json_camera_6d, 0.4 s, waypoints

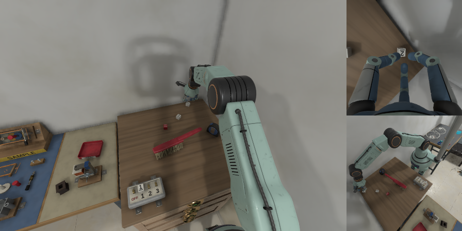R 102 -116 928, -7 37 93, 78 -56 28, 21, tips 0 -18 147, 16 9 147, -16 9 146. Base. Camera 638, 0 -72 -70
{"arm": {"position": [0.102, -0.116, 0.928], "rotation": [-0.619, -0.746, 0.246, 0.782, -0.556, 0.282], "gripper": 0.021, "thumb": [0.000, -0.018, 0.147], "index": [0.016, 0.009, 0.147], "middle": [-0.016, 0.009, 0.146]}, "base": [0.000, 0.000, 0.000]}

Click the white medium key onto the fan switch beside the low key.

{"arm": {"position": [0.104, -0.114, 0.941], "rotation": [-0.595, -0.763, 0.254, 0.802, -0.539, 0.257], "gripper": 0.021, "thumb": [0.000, -0.018, 0.147], "index": [0.016, 0.009, 0.147], "middle": [-0.016, 0.009, 0.147]}, "base": [0.000, 0.000, 0.000]}
